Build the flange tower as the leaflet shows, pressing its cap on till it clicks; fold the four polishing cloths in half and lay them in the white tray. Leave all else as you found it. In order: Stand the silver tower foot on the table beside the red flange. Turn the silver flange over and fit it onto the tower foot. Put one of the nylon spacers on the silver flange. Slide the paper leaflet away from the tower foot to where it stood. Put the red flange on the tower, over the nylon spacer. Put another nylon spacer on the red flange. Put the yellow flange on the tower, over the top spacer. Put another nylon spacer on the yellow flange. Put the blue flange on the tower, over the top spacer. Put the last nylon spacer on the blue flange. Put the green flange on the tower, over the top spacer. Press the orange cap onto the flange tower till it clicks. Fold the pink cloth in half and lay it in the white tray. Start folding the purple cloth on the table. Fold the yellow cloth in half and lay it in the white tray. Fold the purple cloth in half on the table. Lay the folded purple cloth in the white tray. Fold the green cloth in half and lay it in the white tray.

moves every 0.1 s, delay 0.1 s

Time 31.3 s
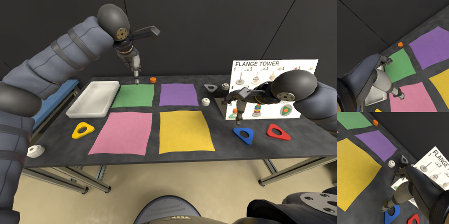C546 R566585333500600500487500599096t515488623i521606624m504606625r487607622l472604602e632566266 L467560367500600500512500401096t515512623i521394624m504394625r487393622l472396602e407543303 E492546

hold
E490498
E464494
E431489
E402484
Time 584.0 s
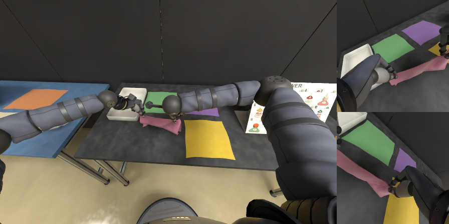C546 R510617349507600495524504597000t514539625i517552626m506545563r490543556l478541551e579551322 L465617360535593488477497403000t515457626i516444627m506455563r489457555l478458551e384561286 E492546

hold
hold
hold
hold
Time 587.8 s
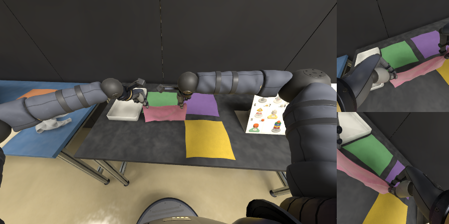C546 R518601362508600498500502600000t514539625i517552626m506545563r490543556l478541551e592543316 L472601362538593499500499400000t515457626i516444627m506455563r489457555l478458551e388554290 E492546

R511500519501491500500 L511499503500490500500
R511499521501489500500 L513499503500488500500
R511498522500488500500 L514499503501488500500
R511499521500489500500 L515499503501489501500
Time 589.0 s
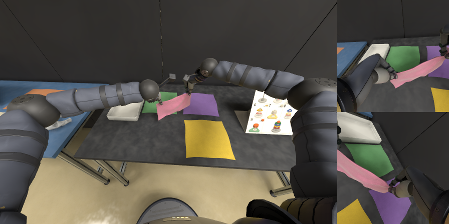C546 R531600390507600504452500588000t513539625i517552626m506545563r490543556l478541551e599547312 L491600367532593520549501413000t515457626i516444627m506455563r489457555l478458551e411553305 E492546

R507498520501489501500 L518499504500488501500
R507500520501489501500 L518499505500489500500
R507499520501488500500 L519500505501489500500
R506499519501488500500 L519500506501488501500
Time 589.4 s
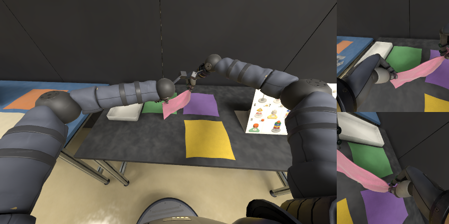C546 R534600399505600506437498578000t513539625i517552626m506545563r490543556l478541551e597549314 L499600370528593526564502423000t515457626i516444627m506455563r489457555l478458551e424554309 E492546

R506499519501488500500 L519499506500488501500e535497505
R507500519501489500500 L519499506500489500500
R505499517501490501500 L518499505501490500500
R504499514500491500500 L515499504501491501500
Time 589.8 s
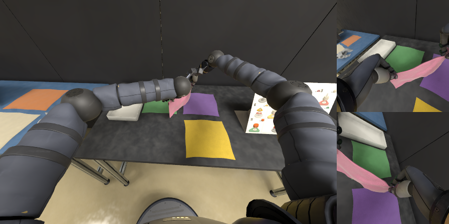C546 R537599407503600508425497566000t513539625i517552626m506545563r490543556l478541551e590552317 L507599372522593530576503435000t515457626i516444627m506455563r489457555l478458551e439553311 E492546

R503499511501493500500 L511499504501493501500
R501499507501495500500 L508499503500495500500
hold
R500499501
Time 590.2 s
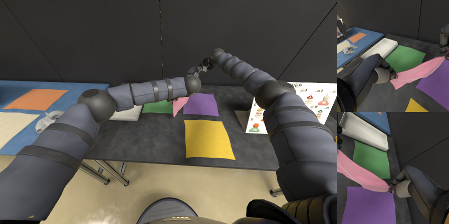C546 R538599411502600509419497558000t513539625i517552626m506545563r490543556l478541551e583554320 L511599374519593532582504442000t515457626i516444627m506455563r489457555l478458551e449554311 E492546

hold
hold
hold
hold
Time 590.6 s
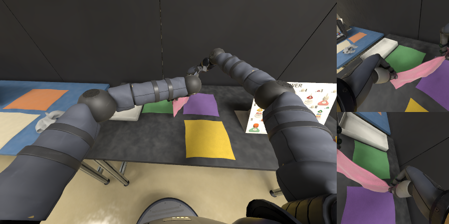C546 R538599411502600509419497558000t513539625i517552626m506545563r490543556l478541551e583554320 L511599374519593532582504442000t515457626i516444627m506455563r489457555l478458551e450554311 E492546

hold
hold
hold
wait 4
B506500500
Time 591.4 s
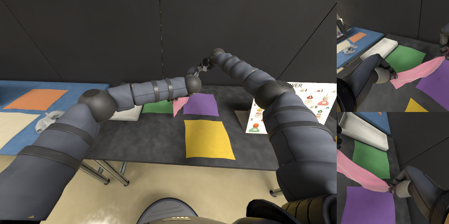C546 R538599411502600509419497558000t513539625i517552626m506545563r490543556l478541551e583554320 L511599374519593532582504442000t515457626i516444627m506455563r489457555l478458551e450554311 E492546

B516500500
L500501502 B522500500
B518500500
B508500503
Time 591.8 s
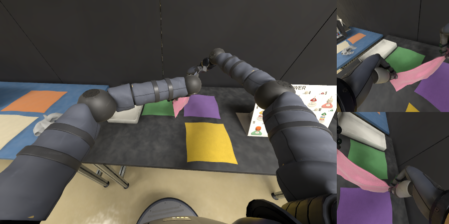C546 R538599411502600509419497558000t513539625i517552626m506545563r490543556l478541551e583554319 L511599374519593532582504442000t515457626i516444627m506455563r489457555l478458551e450554309 E492546

B505500512
B509500525
R498496496 L498497496 B514501539
R495503504 B519501552
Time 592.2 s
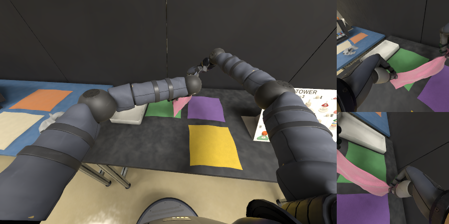C545 R538598412502600509419496558000t513539625i517551626m506545563r490543556l478541551e584554321 L511598375518593533582504442000t515457626i516444627m506455563r489457555l478458551e450554313 E492546

L496505507 B524501561
R498502503499499500500 B526502567
L499498498 B527502573
R497497497 B528502573
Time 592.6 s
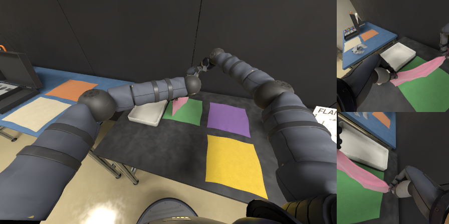C546 R538599411502600508418497558000t513539625i517551626m506545563r490543556l478541551e585554316 L511599374518593532582504442000t515457626i516445627m506455563r489457555l478458551e452554310 E492546

B528502571
B526502568
B524502561
L500499498 B520501551
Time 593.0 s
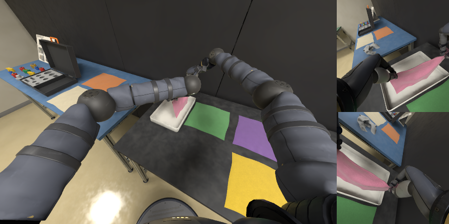C546 R538599411502600508418497558000t512539625i517551626m506545563r490543556l478541551e584554317 L511599374519593532582504442000t515457626i516445627m506455563r489457555l478458551e452554310 E492546

R501498497 B515501539
B510501527
R503499498 L503499498 B505500514
R504499499500501500500
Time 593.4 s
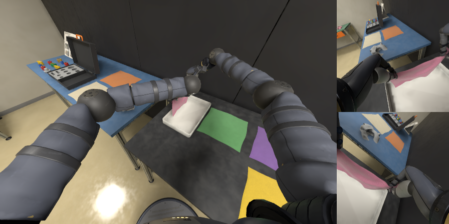C546 R538599411502600508418497558000t512540625i517551626m506545563r490543556l478541551e583554320 L511599374519593532582503442000t515457626i516445627m506455563r489457555l478458551e450554311 E492546

hold
L501499499
hold
hold
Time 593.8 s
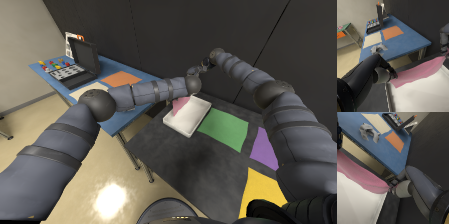C546 R538599411502600508419497558000t512540625i517551626m506545563r490543556l478541551e582554321 L511599374519593533582504442000t515457626i516445627m506455563r489457555l478458551e449554311 E492546

hold
R500500499
hold
hold
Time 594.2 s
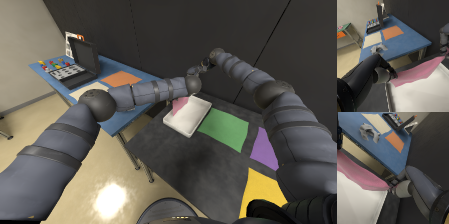C546 R538599411502600508419497558000t512540625i517551626m506545563r490543556l478541551e582554321 L511599374519593532582504442000t515457626i516445627m506455563r489457555l478458551e450554311 E492546

hold
hold
hold
hold
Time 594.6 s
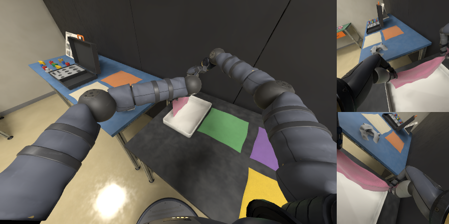C546 R538599411502600508419497558000t512540625i517551626m506545563r490543556l478541551e582554320 L511599374519593532582504442000t515457626i516445627m506455563r489457555l478458551e450554311 E492546

hold
hold
hold
hold
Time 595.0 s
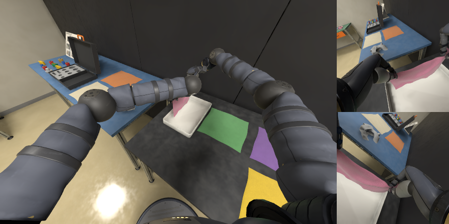C546 R538599411502600508419497558000t512540625i517551626m506545563r490543556l478541551e582554321 L511599374519593532582504442000t515457626i516445627m506455563r489457555l478458551e450554311 E492546

hold
hold
hold
hold
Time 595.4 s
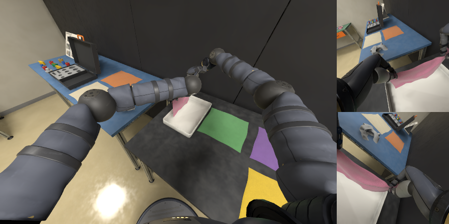C546 R538599411502600508419497558000t512540625i517551626m506545563r490543556l478541551e582554321 L511599374519593532582504442000t515457626i516445627m506455563r489457555l478458551e450554311 E492546

hold
hold
hold
hold
